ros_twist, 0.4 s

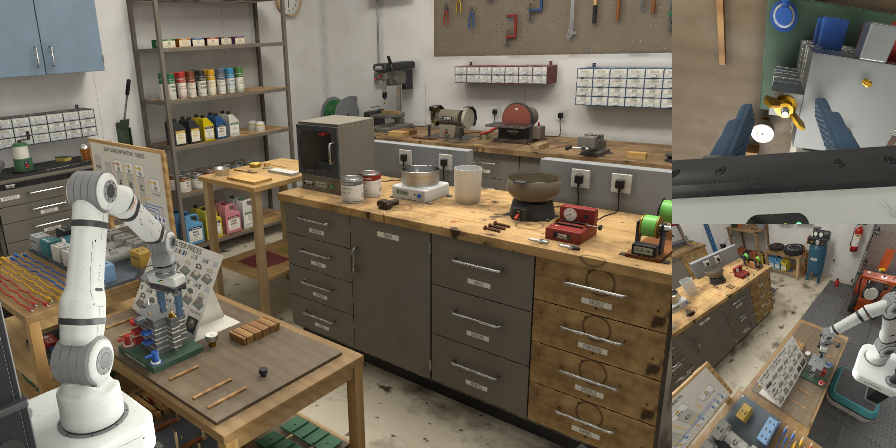R 431 236 173, 0 -1 -100, -23 97 -1, 60. Base. Camera -426 -1359 954, 68 68 -29, 70 -72 -5

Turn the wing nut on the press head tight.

twist: {linear: {x: -0.002, y: 0.001, z: 0.000}, angular: {x: 0.00, y: 0.00, z: -0.16}}
gripper: {position: 0.028}
cmd_vel: {linear: {x: 0.000, y: 0.000}, angular: {z: 0.000}}
